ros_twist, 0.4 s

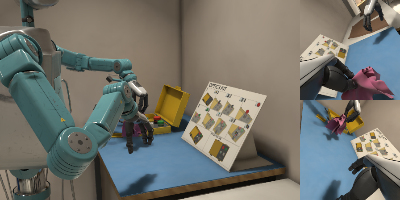R 378 -89 124, 4 -2 -100, 68 73 2, 78, tips 15 0 124, 21 93 126, 4 93 125. L 424 238 162, -3 -2 -100, -69 72 0, 0, tips 15 -39 125, 22 -51 126, 2 -47 125. Base. Camera 249 -1112 480, 16 97 -19, 98 -17 -3

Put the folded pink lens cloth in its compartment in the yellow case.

right_twist: {linear: {x: 0.000, y: -0.014, z: -0.002}, angular: {x: 0.01, y: 0.01, z: -0.04}}
right_gripper: {position: 0.078}
right_thumb: {thumb_x: 0.000, thumb_y: 0.000, thumb_z: 0.000}
right_index: {index_x: 0.000, index_y: 0.000, index_z: 0.000}
right_middle: {middle_x: 0.000, middle_y: 0.000, middle_z: 0.000}
left_twist: {linear: {x: -0.013, y: 0.042, z: -0.008}, angular: {x: 0.00, y: 0.00, z: 0.18}}
left_gripper: {position: 0.000}
left_thumb: {thumb_x: 0.000, thumb_y: 0.000, thumb_z: 0.000}
left_index: {index_x: 0.000, index_y: 0.000, index_z: 0.000}
left_middle: {middle_x: 0.000, middle_y: 0.000, middle_z: 0.000}
cmd_vel: {linear: {x: 0.000, y: 0.000}, angular: {z: 0.000}}
